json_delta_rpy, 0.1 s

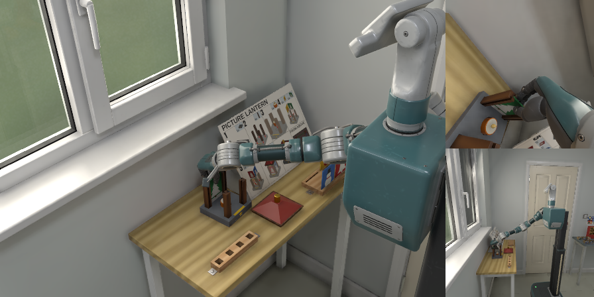R 700 -138 112, 8 -34 -94, 100 1 8, 2, tips 14 38 125, 23 54 126, 7 55 125, -10 43 56, -22 42 50. Base. Camera -240 871 1192, 54 -62 -57, -77 -64 -5

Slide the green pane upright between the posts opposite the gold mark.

{"arm": {"grip": 0.06, "thumb": {"thumb_x": -0.1, "thumb_y": -1.2, "thumb_z": 0.1}, "index": {"index_x": 0.2, "index_y": 1.0, "index_z": 0.0}, "middle": {"middle_x": 0.1, "middle_y": 1.1, "middle_z": 0.1}}}
